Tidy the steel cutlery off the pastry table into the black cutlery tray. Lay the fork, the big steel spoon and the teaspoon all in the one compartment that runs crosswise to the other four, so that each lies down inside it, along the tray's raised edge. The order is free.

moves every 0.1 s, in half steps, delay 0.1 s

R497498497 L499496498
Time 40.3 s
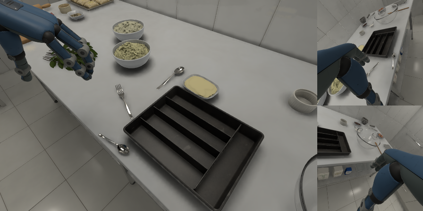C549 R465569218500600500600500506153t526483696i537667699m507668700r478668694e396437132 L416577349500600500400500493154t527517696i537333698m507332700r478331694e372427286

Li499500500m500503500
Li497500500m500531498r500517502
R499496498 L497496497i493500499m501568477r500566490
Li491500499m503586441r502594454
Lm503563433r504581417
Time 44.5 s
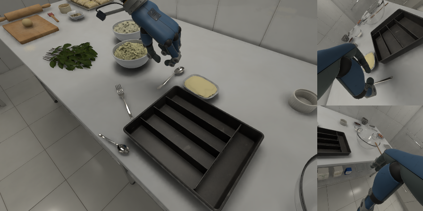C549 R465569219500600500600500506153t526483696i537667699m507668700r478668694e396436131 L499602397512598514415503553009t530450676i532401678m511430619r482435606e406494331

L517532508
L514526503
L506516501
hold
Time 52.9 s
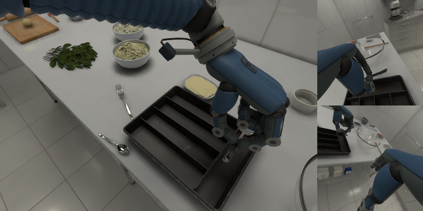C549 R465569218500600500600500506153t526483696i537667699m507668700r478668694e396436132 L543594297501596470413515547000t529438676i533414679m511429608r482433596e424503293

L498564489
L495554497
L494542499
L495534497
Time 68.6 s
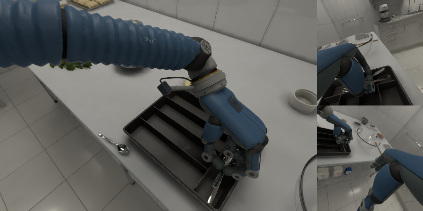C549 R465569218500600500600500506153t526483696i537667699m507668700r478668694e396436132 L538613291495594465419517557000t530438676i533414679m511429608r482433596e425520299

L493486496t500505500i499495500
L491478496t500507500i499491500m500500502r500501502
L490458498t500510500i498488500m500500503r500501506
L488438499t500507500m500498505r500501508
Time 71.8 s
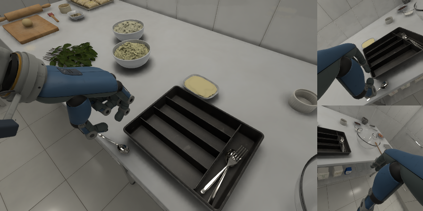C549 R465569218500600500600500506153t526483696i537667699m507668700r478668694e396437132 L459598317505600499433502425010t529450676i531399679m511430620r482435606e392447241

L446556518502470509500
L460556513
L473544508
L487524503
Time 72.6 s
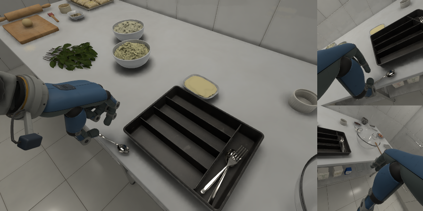C549 R465569218500600500600500506153t526483696i537667699m507668700r478668694e396437132 L448610321500600500446500416010t529450676i531399679m511430620r482435606e400458234

L499520498i500501499
L499544498t500498500i500503499m500500498r500500499e533542508
L497566497t500497500i500504500m499500500r500500501e547560509
L497572497500498500500t500499500i500501500r500500499e547566509
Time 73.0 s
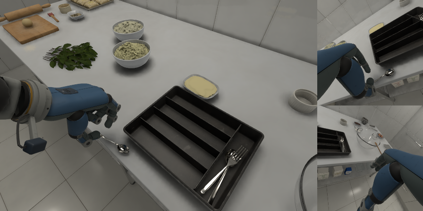C549 R465569218500600500600500506153t526483696i537667699m507668700r478668694e396437132 L448615321500600500446500416009t529450676i532401678m511430619r482435606e402461234

L497562497t500497499i500503499m500500497r500500497e540562503
L497548497t500501500i500501500m500500501r500501500e533554502
L499528498t500499499i500503499m500500499r500500499e522536501
L499514498t500499501i500500501m500500502r500500502e516522504
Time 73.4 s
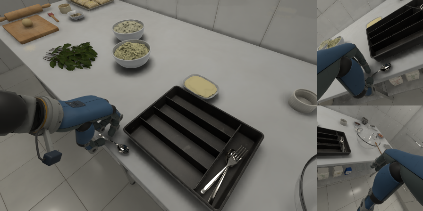C549 R465569218500600500600500506153t526483696i537667699m507668700r478668694e396437132 L448626321500600499447499415005t529448675i532403678m511430618r482436605e408470236

L497506497t500498500i500502500r500499500e509514506
Lt500499501i500500501r500500502
Lr500500501
L499496498i500499500
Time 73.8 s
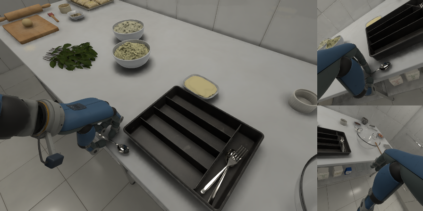C549 R465569218500600500600500506153t526483696i537667699m507668700r478668694e396437132 L448628321500600500447500415004t530447676i532404679m511430619r482435607e410472236

hold
Lt500496500i500504500
Lt500495500
Lt500495500i501505500
Lt500496500i501505500
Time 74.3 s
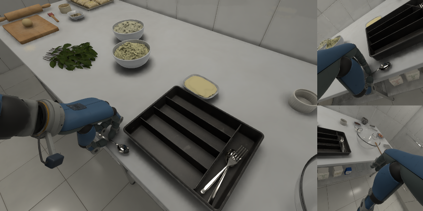C549 R465569218500600500600500506153t526483696i537667699m507668700r478668694e396437132 L448628321500600500447500415000t530443676i532407679m511430619r482435607e410472236

Li501505500
Lt500497500i500505500
Lt500496500i500505500
Lt500496500
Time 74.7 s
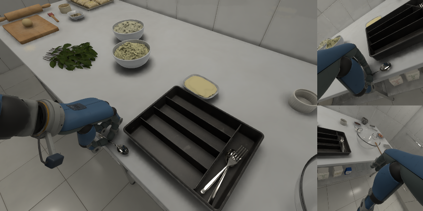C549 R465569218500600500600500506153t526483696i537667699m507668700r478668694e396437132 L448628321500600500447500415000t530439676i533412679m511430619r482435607e410472236

Lt500500499i500501499
L497496497t500498498i500503498m500500498r500500498
L499494498m500500495r500500495e504498511
L499490498t500497499m500501495e501492515
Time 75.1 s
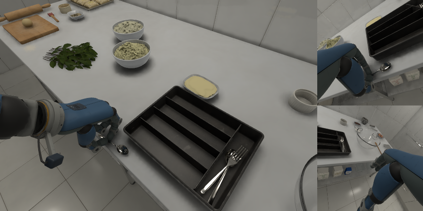C549 R465569218500600500600500506153t526483696i537667699m507668700r478668694e396437132 L448628321500600500447500415000t530439676i533414678m511430618r482435606e410472236

L498486500i500503499m500500495r500500495e500488516
L496484499m500500495r500499496e498488516
L496480499e496484518
L499472498t501497499r500499497e490474516
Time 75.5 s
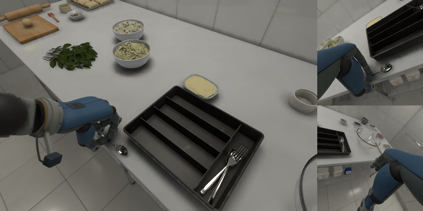C549 R465569218500600500600500506153t526483696i537667699m507668700r478668694e396437132 L448626321500600500447500415000t529438676i534415678m511430611r482435599e409470237

L499460498e484466517
L499440498
L499424498
L499410498
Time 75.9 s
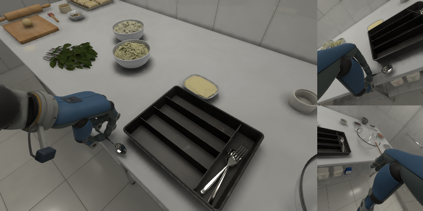C549 R465569218500600500600500506153t526483696i537667699m507668700r478668694e396437132 L448619321500600500447500415000t530438676i534415678m511430610r482434597e406464239

L499404498
L498412500
L498424500
L498446500
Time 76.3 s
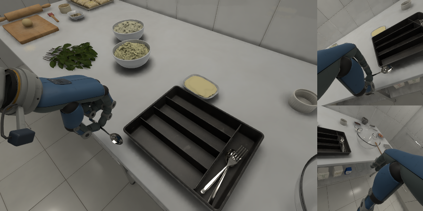C549 R465569218500600500600500506153t526483696i537667699m507668700r478668694e396437132 L448604321500600501447501415000t530438676i534415678m511430610r482434597e396451239

L499462498
L499478498
hold
hold
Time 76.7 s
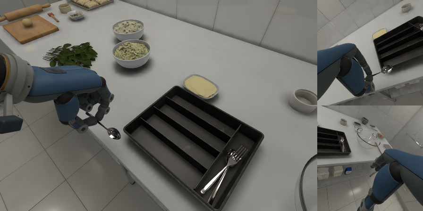C549 R465569218500600500600500506153t526483696i537667699m507668700r478668694e396437132 L448598321500600500447500415000t530438676i534415678m511430610r482434597e390445240

hold
L514486493502508500500
L529476488501514502500
L550466481503524503500
L561466477503530505500
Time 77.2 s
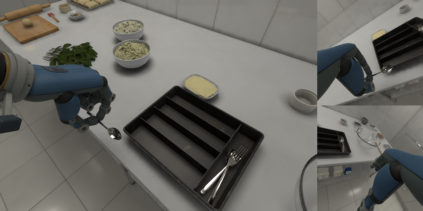C549 R465569218500600500600500506153t526483696i537667699m507668700r478668694e396437132 L450596321500600501444500417000t530438676i534415678m511430610r482434597e389444241

L572468472505536505500
L579470471507540506500
L582476468507544506500
L580482467507544504500
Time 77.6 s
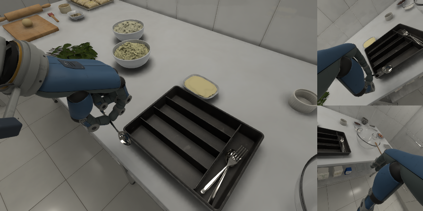C549 R465569218500600500600500506153t526483696i537667699m507668700r478668694e396437132 L462591317496600504429500430000t530438676i534415678m511430610r482434597e387440245

L577488469505544503500
L575494470506544501500
L572496472508544502500
L570496471508544500500
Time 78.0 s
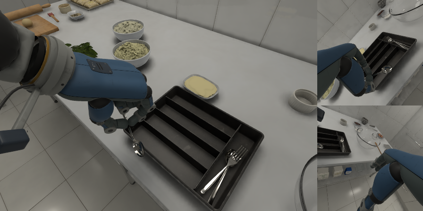C549 R465569218500600500600500506153t526483696i537667699m507668700r478668694e396437132 L476589312493599510413499451000t530438676i534415678m511430610r482434597e389440254

L570496471508544500500
L569496469507546497500
L569498471507544497500
L569496471507544497500
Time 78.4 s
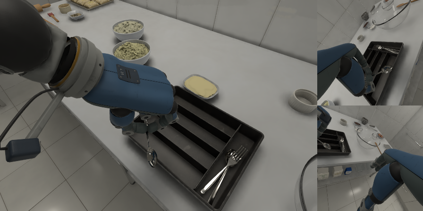C549 R465569218500600500600500506153t526483696i537667699m507668700r478668694e396436132 L489589308494598517403499477000t530438676i534415678m511430610r482434597e392441263

L569496471507544497500
L569496471507544497500
L569498471507544496500
L570498471508544494500
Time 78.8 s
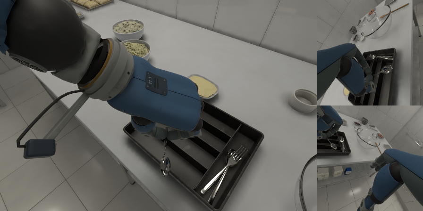C549 R465569218500600500600500506153t526483696i537667699m507668700r478668694e396436132 L502589303499597523400498503000t530438676i534415678m511430610r482434597e395444276

L571498469508546494500
L573498468506546493500
L577496469506544493500t501496498m500499499e526586644
L581498470506544493500e529606647
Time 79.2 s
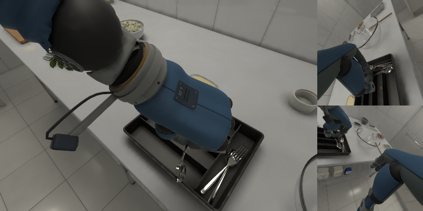C549 R465569218500600500600500506153t526483696i537667699m507668700r478668694e396436132 L515590298507596529405498530000t530438676i534415678m511430610r482434597e398450293

L585504469504544491500
L585516469504542491500
L576538473500532492500
L560560479499520494500
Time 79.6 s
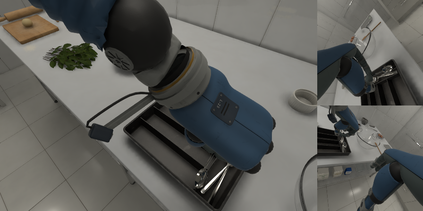C549 R465569218500600500600500506153t526483696i537667699m507668700r478668694e396436132 L531590293517594530416497554000t530438676i534415678m511429609r482434597e403467314

L538572486
L519572490
L504562491
L497552493
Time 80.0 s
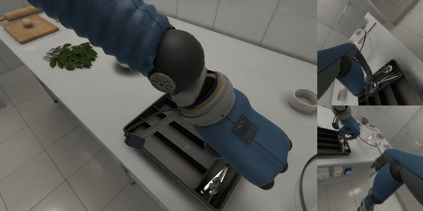C549 R465569219500600500600500506153t526483696i537667699m507668700r478668694e396436132 L540602291519594529421497561000t530438676i534415678m511429609r482434597e410483318

L496542493
L495536497
L495528495
L497520495
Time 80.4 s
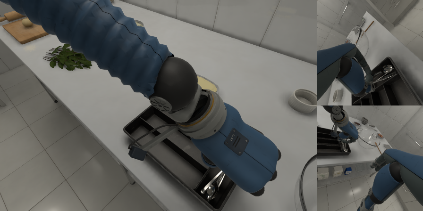C549 R465569218500600500600500506153t526483696i537667699m507668700r478668694e396436132 L540611291521593529421499561000t530438676i534415678m511429609r482434597e412487316

L495512495
L497504497500500498500
hold
hold
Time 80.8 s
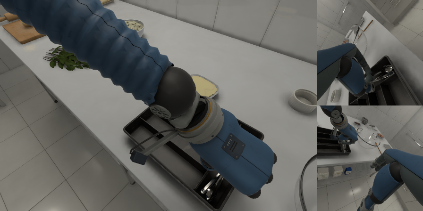C549 R465569218500600500600500506153t526483696i537667699m507668700r478668694e396436132 L540614291522593528421500561000t530438676i534415678m511429609r482434597e413489315

hold
L495494495t501497499i500501500
L495492495t500499500
L495490495t500501500i500499500
